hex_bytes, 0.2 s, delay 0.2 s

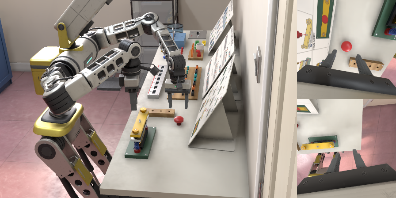R -89 696 1356, 0 100 0, -1 0 -100, 39. L 88 892 1701, 0 100 0, -98 0 21, 60. Base. Camera 986, -2 45 89, 100 5 0

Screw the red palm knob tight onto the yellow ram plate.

800800800800800800A4F81880282F80080080073F800800800
